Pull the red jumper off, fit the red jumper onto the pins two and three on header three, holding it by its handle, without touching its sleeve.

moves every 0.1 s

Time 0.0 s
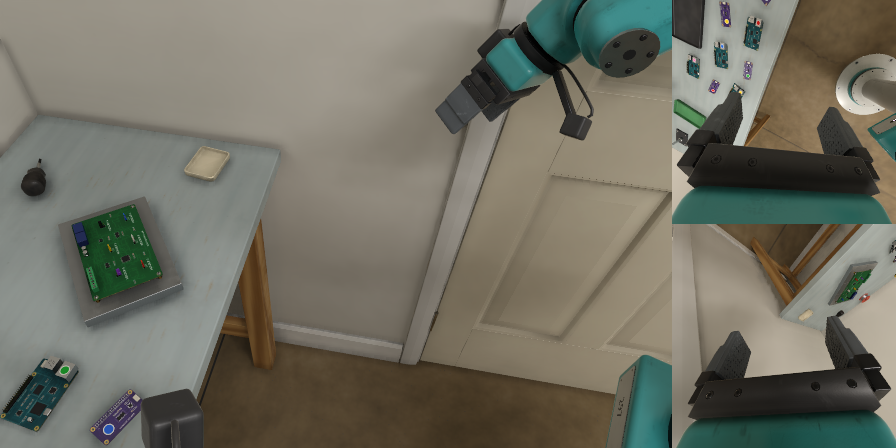C550 R545605386451587506434468432094 L479594256471591528596528508094

R500500500500500500460
R497501500499501500460
R492502500497503500460
R484504500495507500462
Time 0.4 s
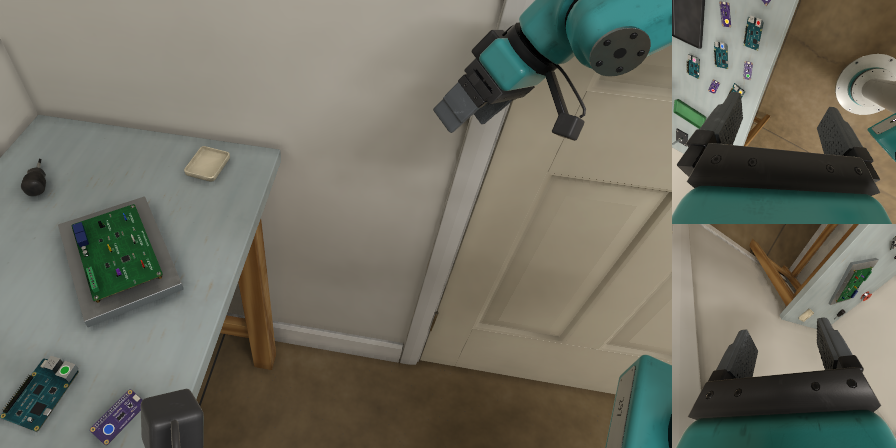C550 R543606386451587506432465436070 L479594256471591528596528508094

R475506499492512500500
R463509499487517500500
R453512499483521500500
R444515499480524500500
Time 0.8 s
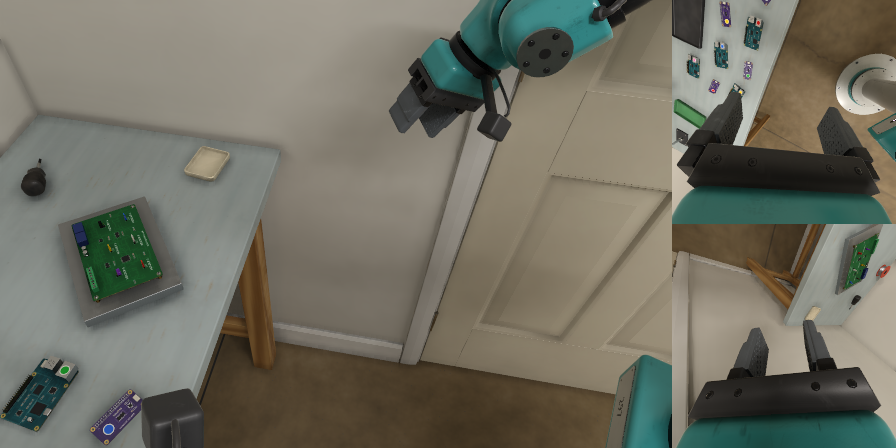C550 R525611386452588501418455466045 L479594256470591528596528508094

R438517498478527500500
R437519497477528500500
R435520496476528499500
R435521495475527499500
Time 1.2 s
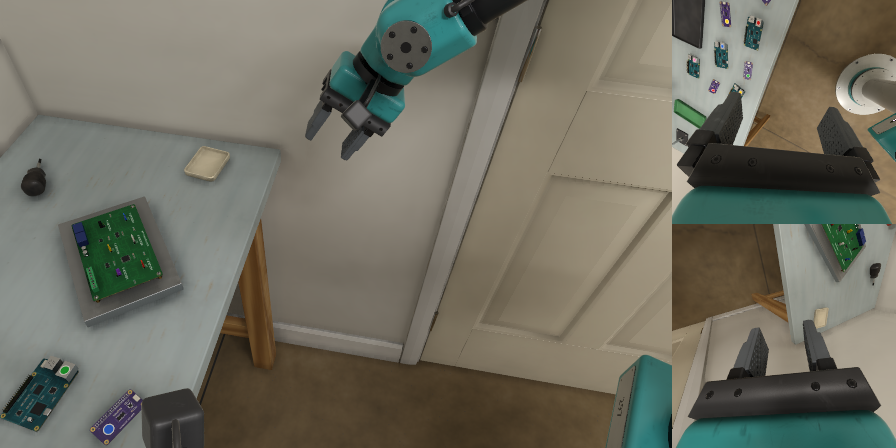C550 R497619385450586490414453520045 L479594256470591528596528508094

R436523494475526499500
R438525493475525498500
R440527492474524498500
R444529491475523498500
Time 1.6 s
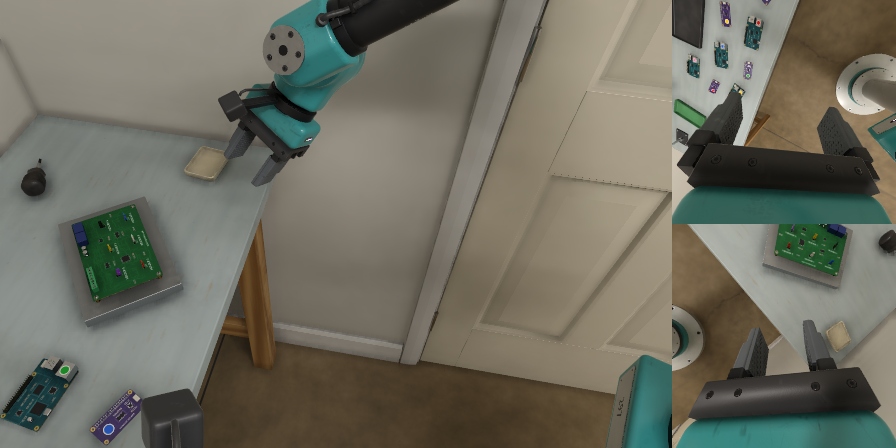C550 R470631382446581477430472566045 L479594256470591528596528508094

R451529491477520498500
R459527491479517498500
R469525491483514499500
R480518493488510499500
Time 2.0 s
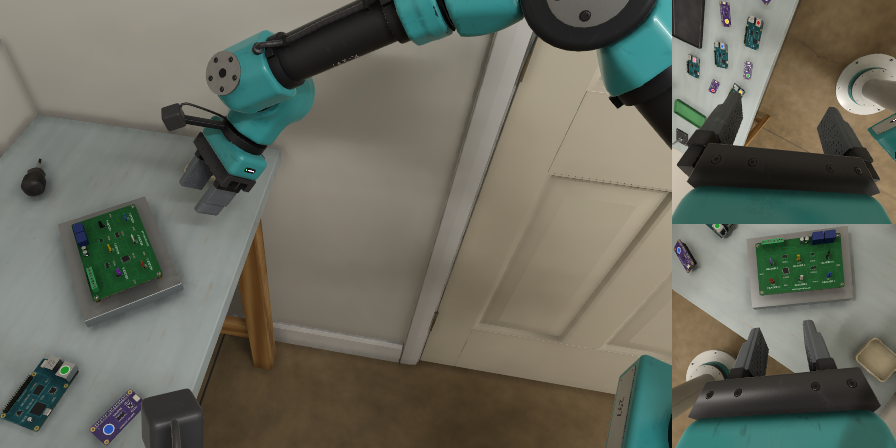C550 R453643378441575469449495586045 L479594256471591528596528508094

R489512496493505499500
R495506498496502500500
hold
hold
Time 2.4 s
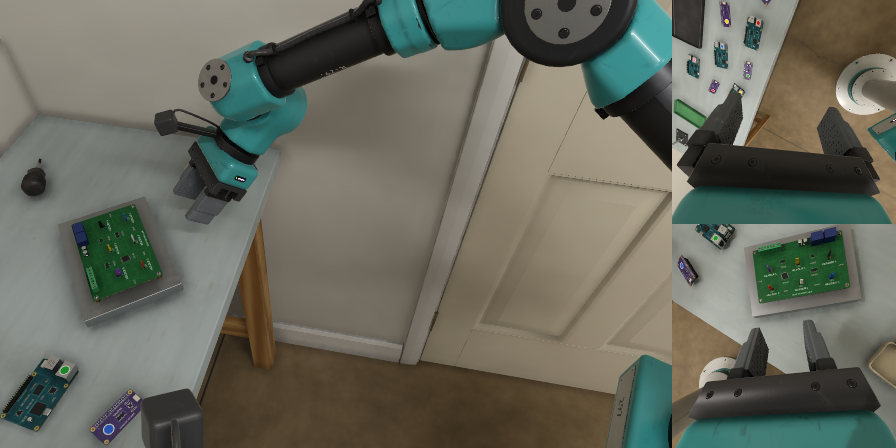C550 R451645378441573467451501587045 L479594256471591528596528508094

hold
R499500499500500500471
R495502495
R491504491
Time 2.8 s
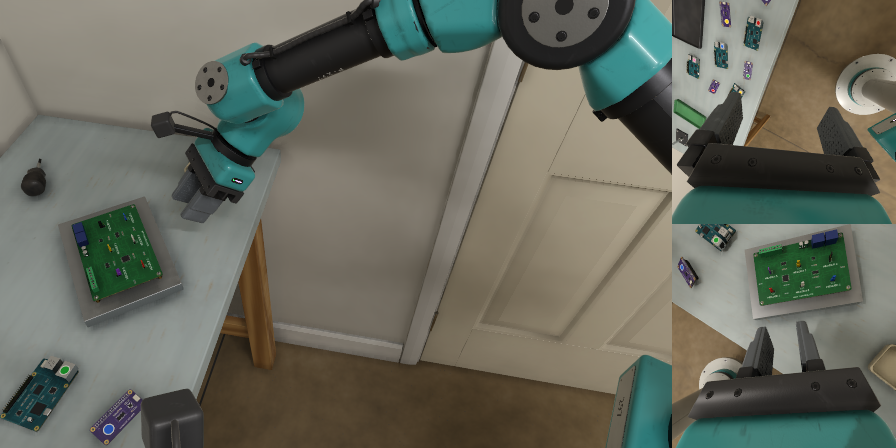C550 R450646376441573467451501587027 L479594256471591528596528508094

R484506484
R478508479
R476510478
R476511478
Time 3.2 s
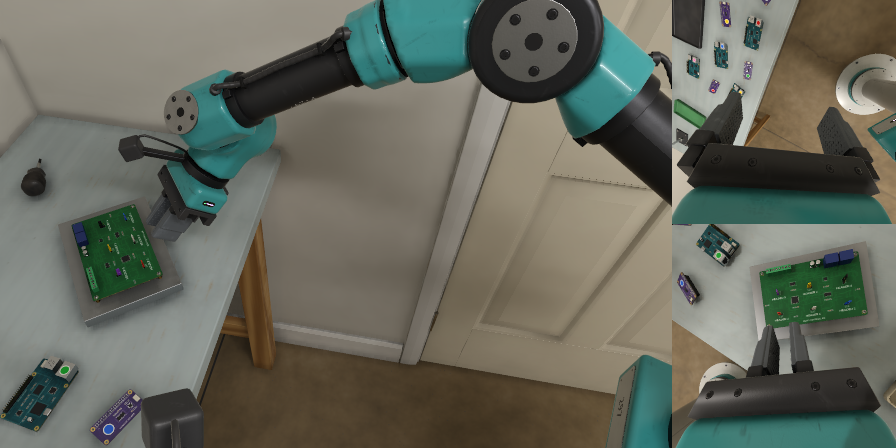C550 R440649368441573467451501587016 L479594256471591528596528508094

R479510481
R483509485
R488506490
R492505494
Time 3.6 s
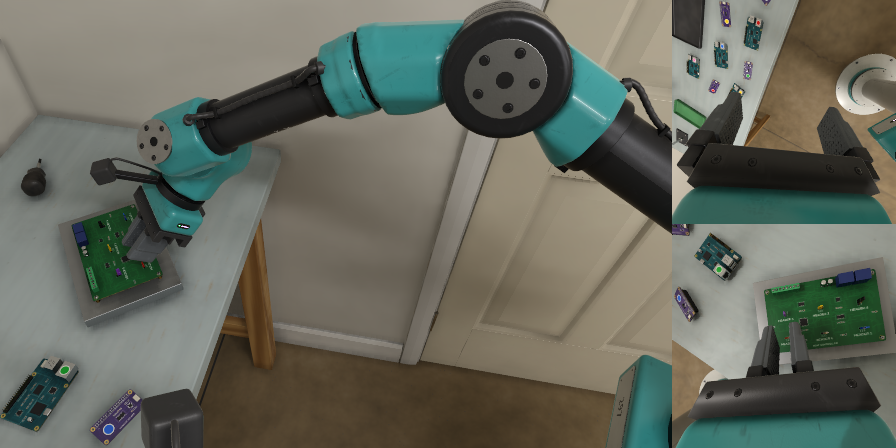C550 R433653362441573467451500587016 L479594256471591528596528508094

R496502497
R498502498
hold
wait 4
R499501500
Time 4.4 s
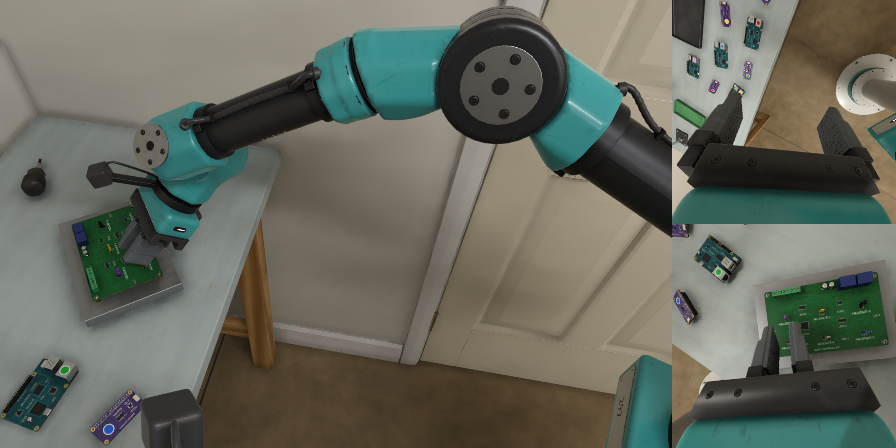C550 R432653361441573467451500587016 L479594256471591528596528508094

R498503499
R497505498
R497505498
R498505499
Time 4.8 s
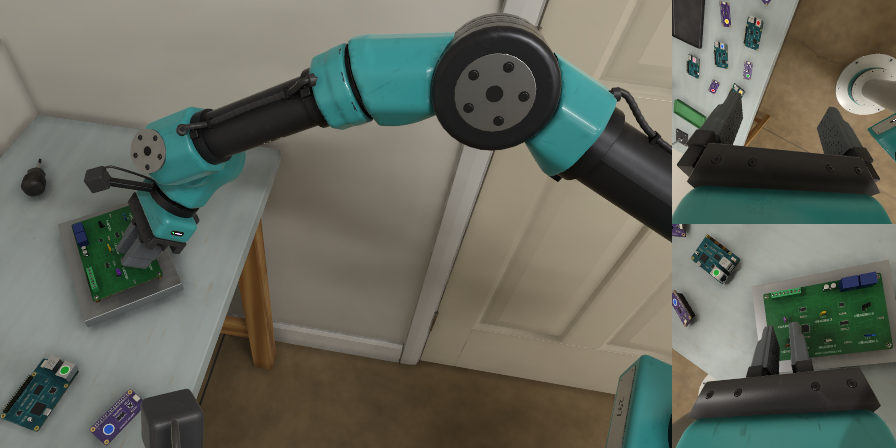C550 R431655361441573467451500587016 L479594256471591528596528508094

R499504500
hold
hold
R500500500500500500484
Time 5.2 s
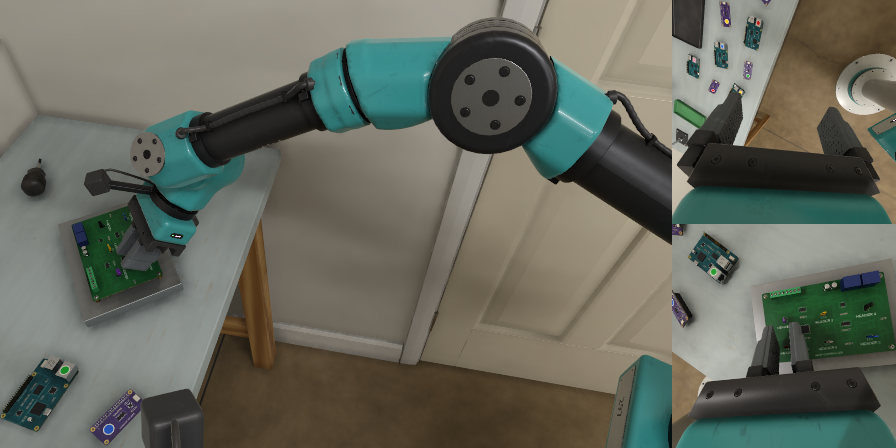C550 R431656361441573467451500587016 L479594256471591528596528508094

hold
hold
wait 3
R500499500
R500498500
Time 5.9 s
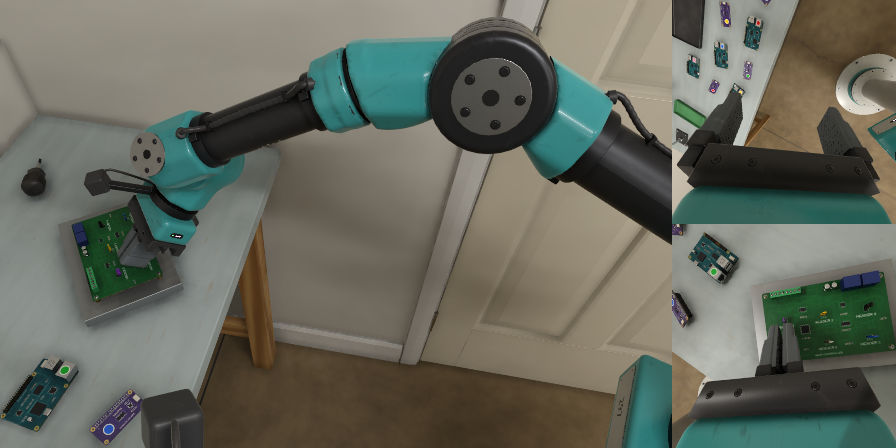C550 R431656361441573467451500587003 L479594256471591528596528508094

R500496500
R500495500
R500494500
R500494499
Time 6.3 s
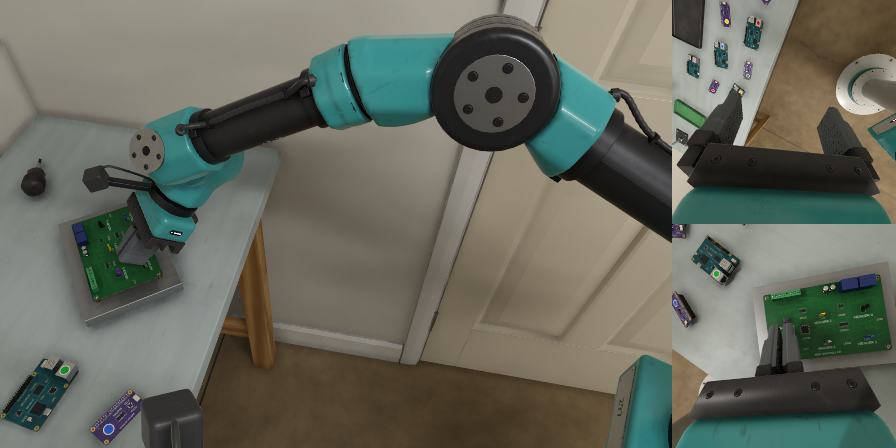C550 R431654361441573467451500587003 L479594256471591528596528508094

R500496500
R500498500
R500499500
R500499500
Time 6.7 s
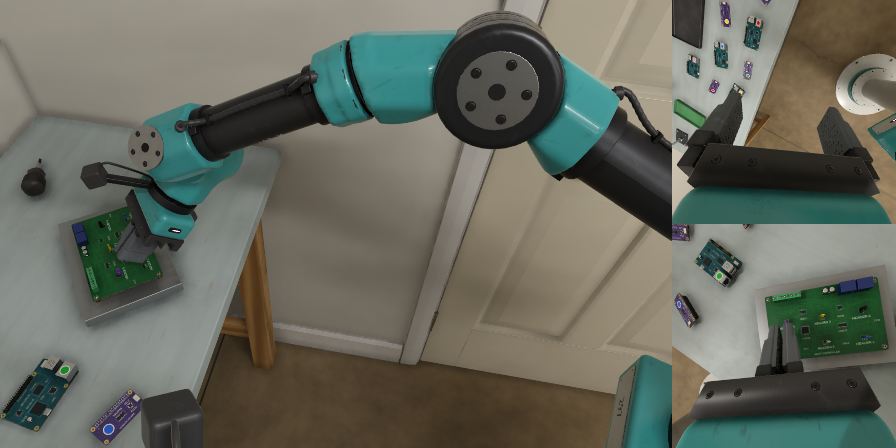C550 R431653361441573467451500587003 L479594256471591528596528508094

hold
hold
R500501501
R499502502
R499503502
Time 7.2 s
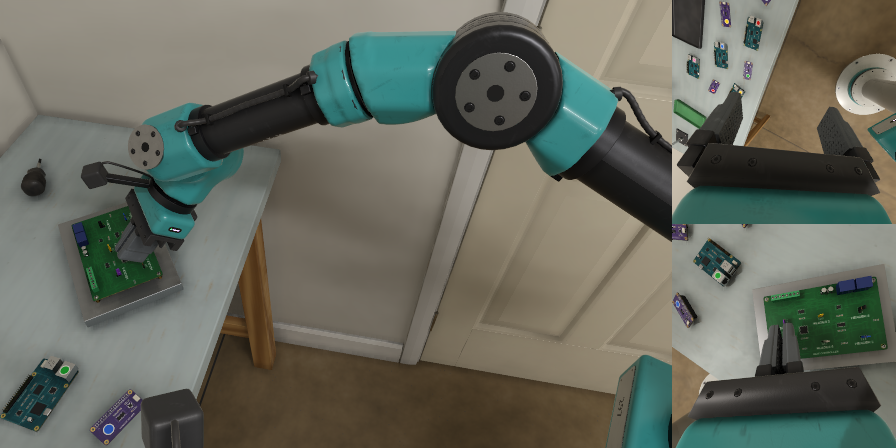C550 R431654361441573467451500587003 L479594256471591528596528508094

R500503501
hold
hold
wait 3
R499501500
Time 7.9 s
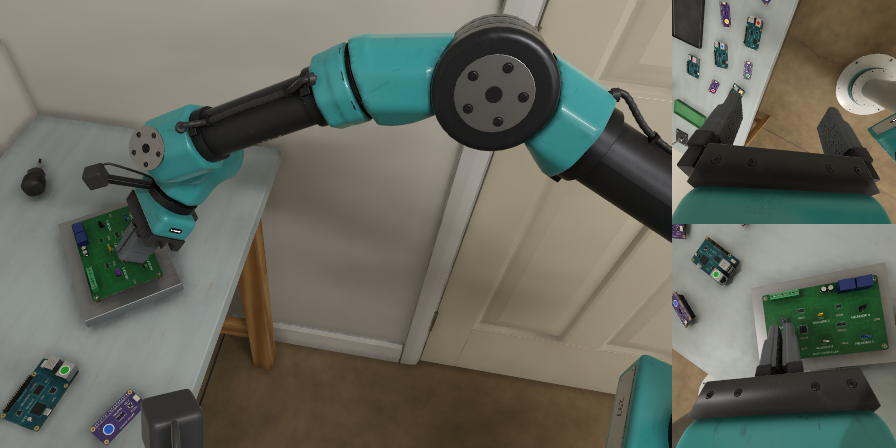C550 R431654361441573467451500587003 L479594256471591528596528508094

R499502500
R500502500
R500503500
R500504500
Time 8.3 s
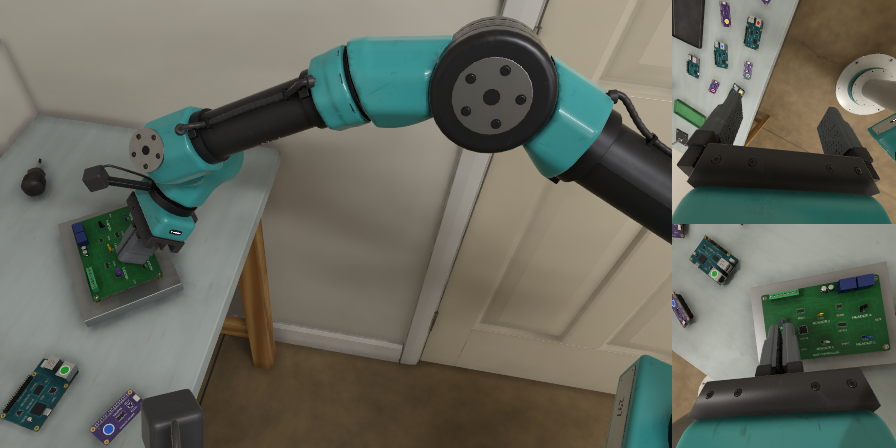C550 R431655361441573467451500587003 L479594256471591528596528508094

R500504500
R500505500
R500505500
R500505500
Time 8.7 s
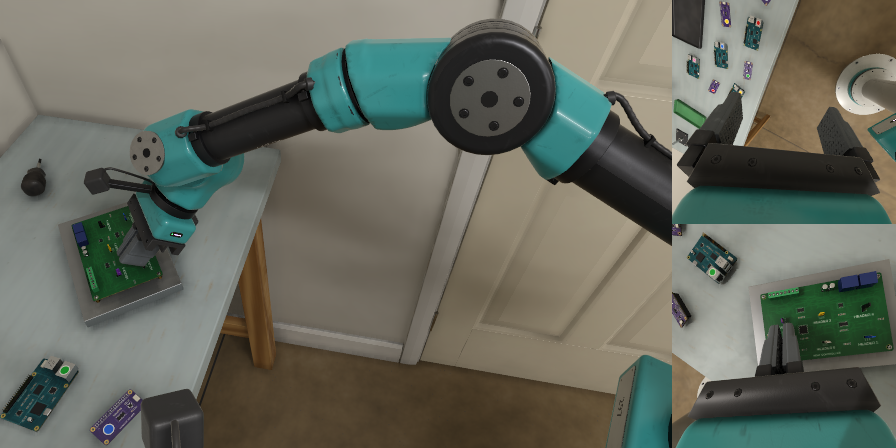C550 R431656361441573467451500587003 L479594256471591528596528508094

hold
R500500500
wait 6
R500500500500500500513
hold
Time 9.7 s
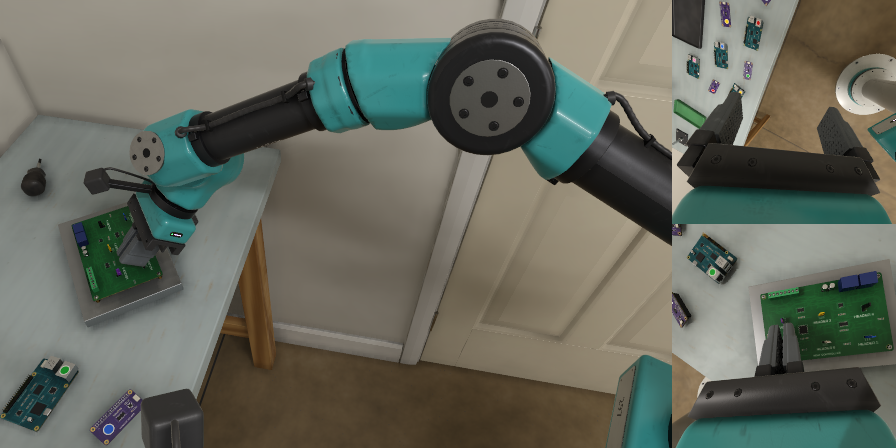C550 R431656361441573467451500587008 L479594256471591528596528508094

hold
hold
hold
R501497501
R504492502500500500504
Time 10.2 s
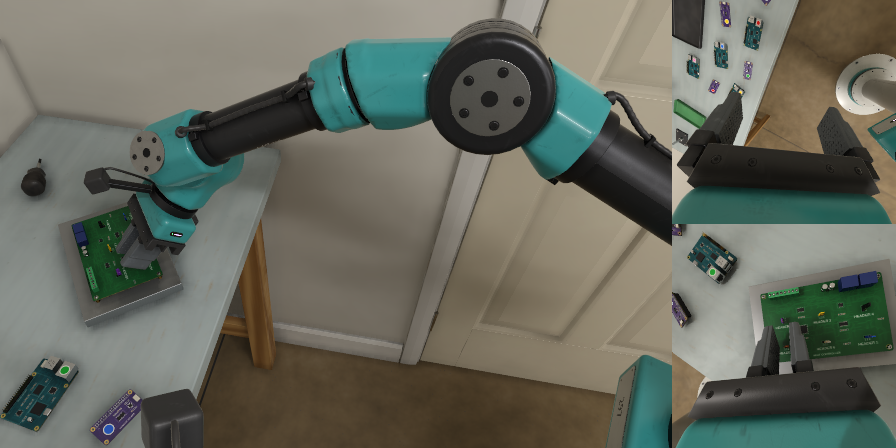C550 R431656362441573467451500587016 L479594256471591528596528508094

R509486505
R516481509500500500520
R525478515
R532480519500500500531
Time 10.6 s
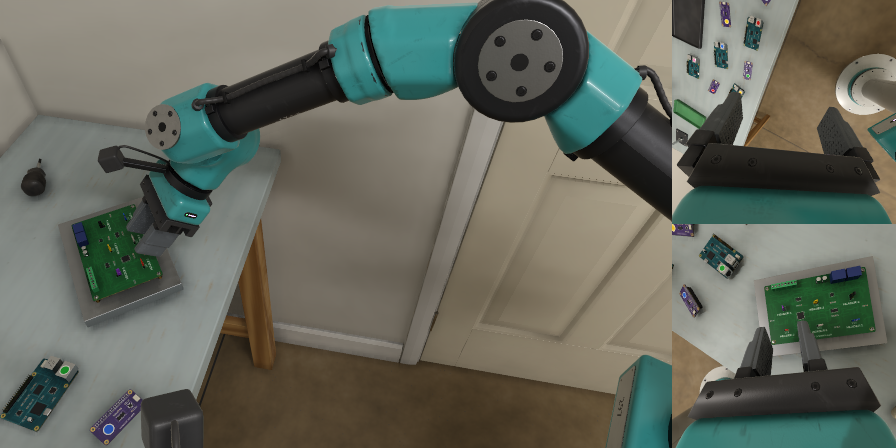C550 R438648365440573467452500587038 L479594256471591528596528508094

R536483522
R536487521
R530491518
R522494513
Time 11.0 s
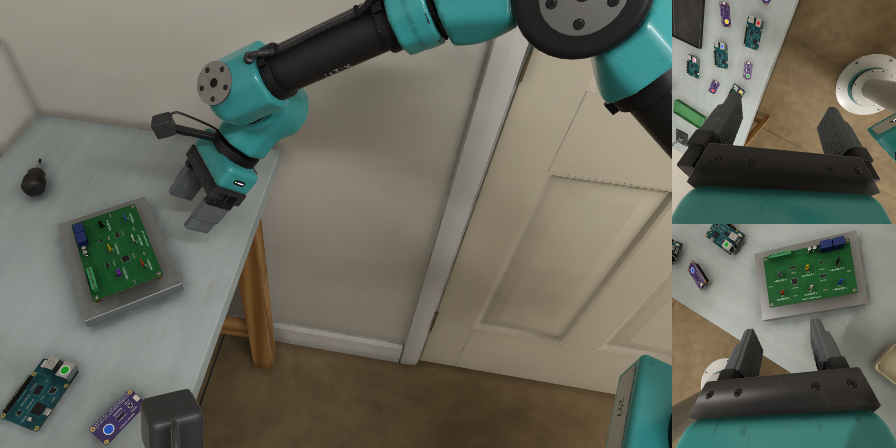C550 R453642374440573467452500588060 L479594256471591528596528508094

R512498507
hold
hold
hold
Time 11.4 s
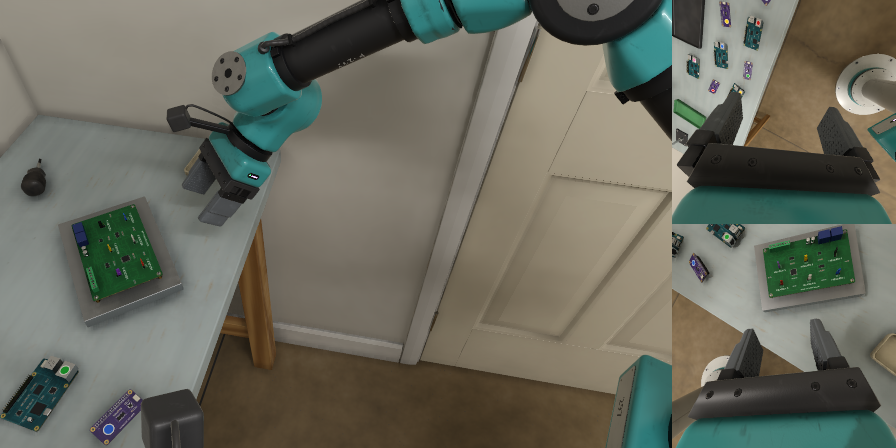C550 R456641375440573467451500587060 L479594256471591528596528508094

hold
hold
hold
hold
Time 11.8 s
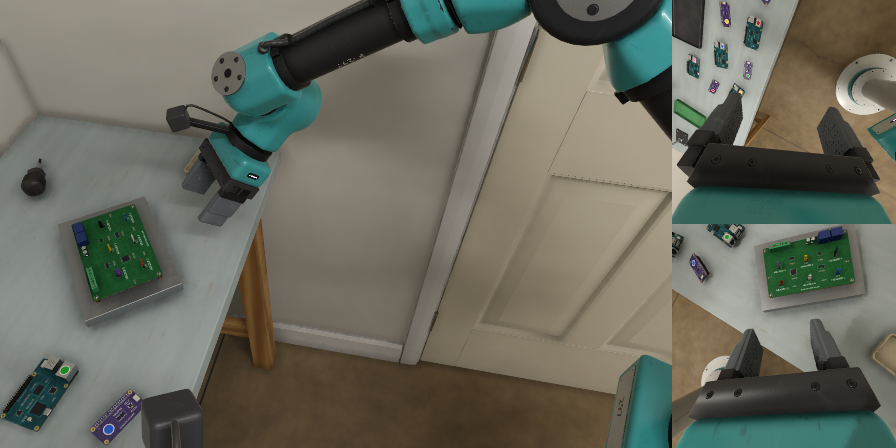C550 R456641375441573467451500587060 L479594256471591528596528508094

hold
hold
hold
hold
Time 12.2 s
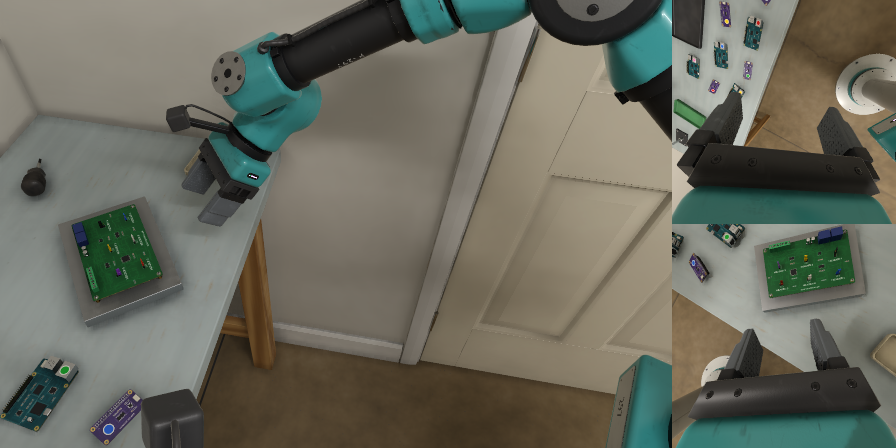C550 R456641375441573467451500587060 L479594256471591528596528508094

done
